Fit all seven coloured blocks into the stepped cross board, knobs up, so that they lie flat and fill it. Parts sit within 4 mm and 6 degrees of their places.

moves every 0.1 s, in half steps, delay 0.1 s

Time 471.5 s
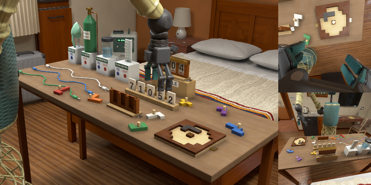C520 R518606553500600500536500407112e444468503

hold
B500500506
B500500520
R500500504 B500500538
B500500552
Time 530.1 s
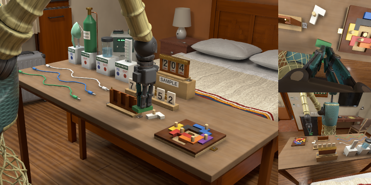C520 R509631577499600500570501428008e467477518

R557490487500440500500
R559496487500440500500
R557500485500440500500
R557500487502438498500
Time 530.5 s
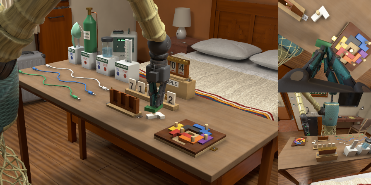C520 R522629573499600500594501466008e475487502

R557500487502440498500e530554445
R557500487500440500500e530556451
R557502485500440500500e528554459
R557500487500438500500e524550463
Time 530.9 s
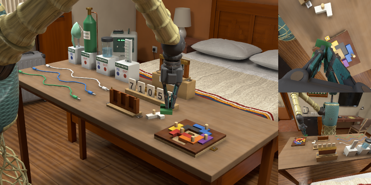C520 R535630570498600500599502511008e481499492

R555498487500440498500e523548467
R555500487500440498500
R557504487502440500500
R559522485502442500500
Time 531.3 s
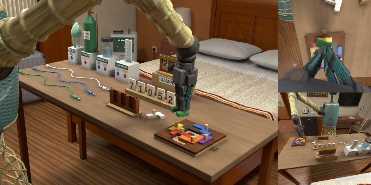C520 R547630567498600500585501553008e486509486

R559540485500446498500
R540558490500464498500
R518564499500484498500e525538511
R504554502
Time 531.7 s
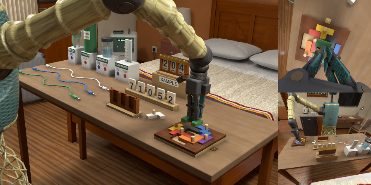C520 R557641565498600500567501574008e492519487

R498538502
R498518500
R498506500
hold
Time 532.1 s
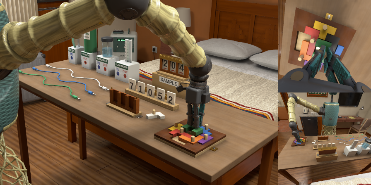C520 R557647565499600500567501574008e494521488

hold
R498500502
R498504502
R498506502
R500508500
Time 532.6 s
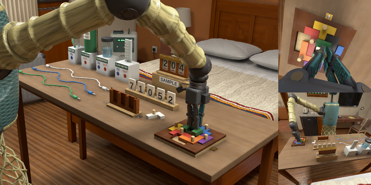C520 R556648565499600500567501574008e494522488

R500506500
R498506500
R498506502
R498506502
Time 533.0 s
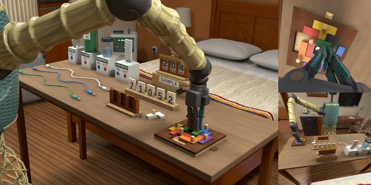C520 R557649565499600500567500574008e495522489

R498508500
R498508500
R498506500
R498506500
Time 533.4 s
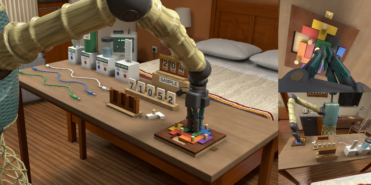C520 R557651565499600500567500574008e495523489

hold
hold
R498500500500500502526
hold
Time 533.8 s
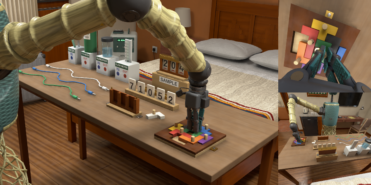C520 R556652565499600500567501574011e495523489

R500500500
hold
hold
hold
R498482502
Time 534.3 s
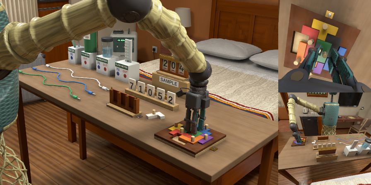C520 R557652565498600500567501574034e495524489

R498462502500502500500
R492436508500506500500e481472487
R481420521500514500500e478460493
R460434544500532500500e479448519
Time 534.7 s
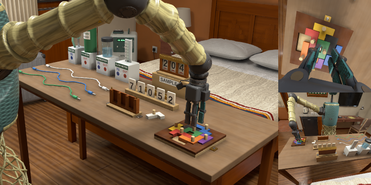C520 R555640567499600501571500570034e492518487

R443462567498550500500e486442551
R431486579498558500500e491446570
R432494581498560500500e490446581
R429498579500560500500e488448589
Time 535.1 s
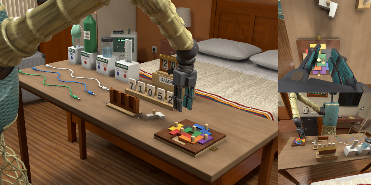C520 R542635583499600500593501537034e489506501

R431498579500560500500e484448593
R431500579500560500500e480452597
R431504579500560500500e477456601
R435512575500554500500e479466601
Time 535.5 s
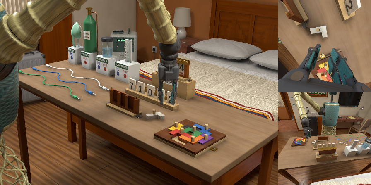C520 R527635599500600500600500493034e485495523

R441522567500542500500e482478595
R460528544500526500500e493494568
R479530521
R494518506502502500500
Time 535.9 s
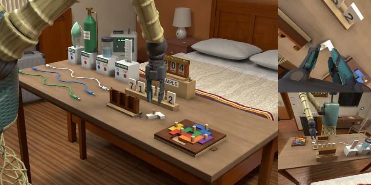C520 R518641610500600499596500472034e483492539

R500506502
hold
hold
R498514500
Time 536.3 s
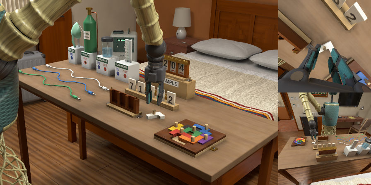C520 R518642610500600500596500472034e483493539

R498532502
R498546502
R498550504
R498542502
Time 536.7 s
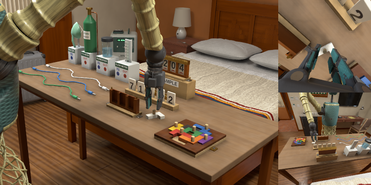C520 R518650610500600500596500472034e486497544

R500530500
hold
R498504500
hold
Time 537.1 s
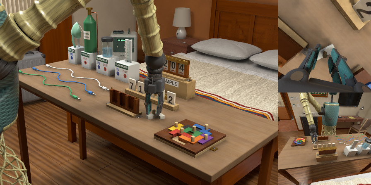C520 R518655610500600500596500472034e487499547

R500500500500500500466
R500498500
hold
hold
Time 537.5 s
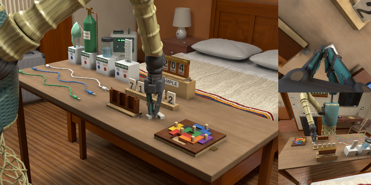C520 R518654610500600500596500472008e487499547

hold
hold
hold
hold
R500484500
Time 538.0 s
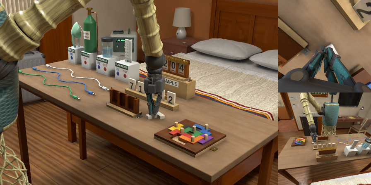C520 R518654610500600500596500472008e487499547

R500462500500498500500
R500434498500494500500e484470457
R500414494500488500500e481466439
R505412478500470500500
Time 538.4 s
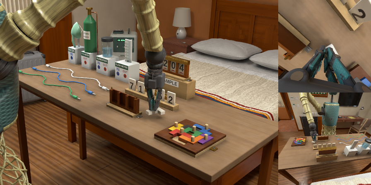C520 R518644610500600500597500475008e484493538

R512424459498452502500
R521448443498442502500
R525472433500440502500
R525488429500440500500
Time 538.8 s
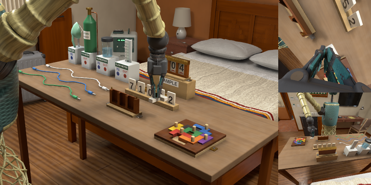C520 R521630601500600500599500510008e483493516

R525496427498440500500e510536403
R525500427498440500500e508542406
R527502427498440500500e504542408
R527500427500438500500
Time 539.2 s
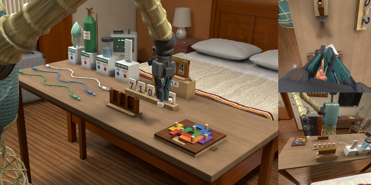C520 R527629585499600500585500553008e484502495

R525500429500438500500
R523500427498438500500
R525500427498440500500
R527498429500440500500e486548419
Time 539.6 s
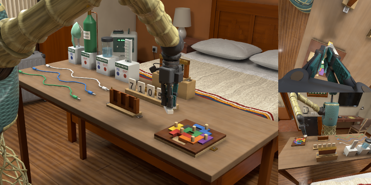C520 R532629569499600500553500585008e482511477

R525504427500440500500e486552421
R525520425500444500500e489554430
R525540429498450500500e493554444
R518558451498468500500e505546472
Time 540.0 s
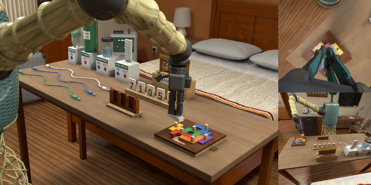C520 R538632553499600500513500599008e480523461

R507566480e514530499
R502556498
R498538502500500498500
R498514502
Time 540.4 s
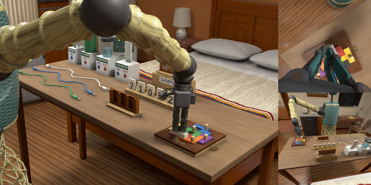C520 R540646548499600499503501600008e483527462

hold
R498500500
hold
hold
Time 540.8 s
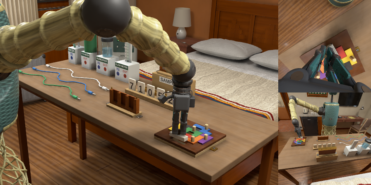C520 R540646548499600500503500600008e483527462

hold
R500496502
hold
R498498502
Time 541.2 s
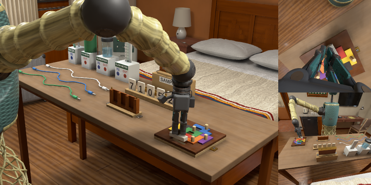C520 R540646548499600500503500600008e483527462

hold
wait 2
R500500500
hold
R500502500
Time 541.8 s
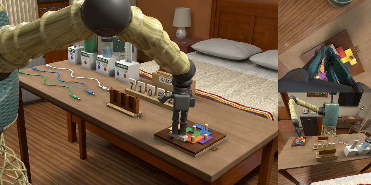C520 R540646548499600500503500600008e483527462

R500504502
R500506502
R498508500
R498508500
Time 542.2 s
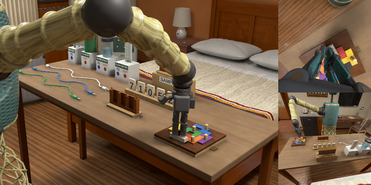C520 R540648548499600499503501600008e483528463

R498506500
R500506502
R500506502
R500506500
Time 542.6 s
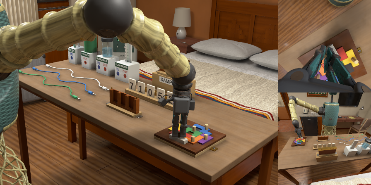C520 R540649548499600500503500600008e484528463

R498508500
R498506500
R498504500
R498502500
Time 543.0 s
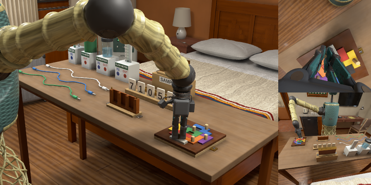C520 R540651548500600500503500600008e484529463

hold
hold
R500500500500498500526
hold
hold
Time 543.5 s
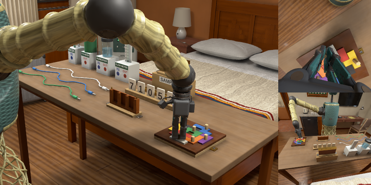C520 R540651548500600500502500600016e485529463

R498498502
hold
hold
hold
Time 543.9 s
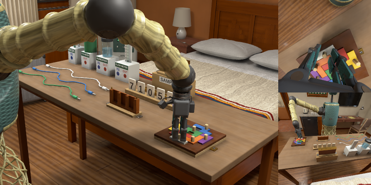C520 R540651548499600500502500600034e485529463

hold
hold
R500500500
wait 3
R498484500e496500494
R498466500500500500540e489494488
R498440502500500500540e483486485
R498420502500500500540e477478481
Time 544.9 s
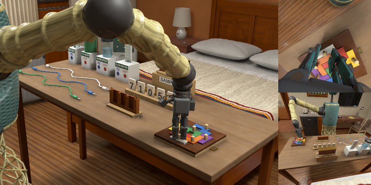C520 R540647548500600500502500600044e482527461

R498406502500500500540e473474479
R498402500498500500538e473474483
R498404500
R500412502
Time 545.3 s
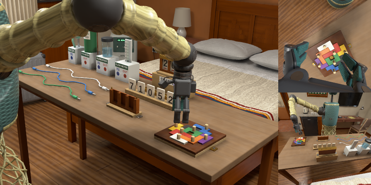C520 R540627548500600500502500600111e476522457

R498434502500500502500
R498456500
R500480500
hold
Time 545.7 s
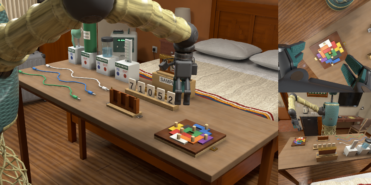C520 R540614548499600500502500600112e473518456

R500500502
hold
hold
hold
